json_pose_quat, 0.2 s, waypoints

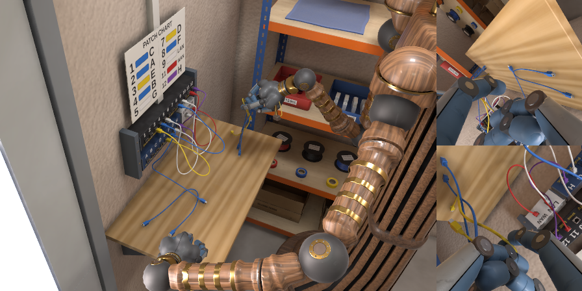R 567 -105 283, 75 -1 -66, 64 -18 74, 0, tips 0 21 146, 9 1 179, 0 -25 105, -11 1 179. L 553 517 156, 3 -82 -57, -1 57 -82, 0, tips 0 -21 147, 20 0 179, 0 25 104, -20 -1 179. Base. Camera 266 1226 1254, 22 -72 -66, -94 -34 5
{"right": {"position": [0.567, -0.105, 0.283], "rotation": [0.269, 0.701, 0.580, 0.315], "gripper": 0.000, "thumb": [0.000, 0.021, 0.146], "index": [0.009, 0.001, 0.179], "middle": [0.000, -0.025, 0.105], "ring": [-0.011, 0.001, 0.179]}, "left": {"position": [0.553, 0.517, 0.156], "rotation": [0.009, -0.011, 0.887, -0.462], "gripper": 0.000, "thumb": [0.000, -0.021, 0.147], "index": [0.020, 0.000, 0.179], "middle": [0.000, 0.025, 0.104], "ring": [-0.020, -0.001, 0.179]}, "base": [0.000, 0.000, 0.000]}

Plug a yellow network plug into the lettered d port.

{"right": {"position": [0.557, -0.076, 0.295], "rotation": [0.248, 0.694, 0.601, 0.310], "thumb": [0.000, 0.026, 0.140], "index": [0.006, 0.000, 0.177], "middle": [0.000, -0.026, 0.111], "ring": [-0.010, 0.002, 0.179]}, "left": {"thumb": [0.000, -0.026, 0.142], "middle": [0.000, 0.025, 0.111], "ring": [-0.020, 0.000, 0.179]}}
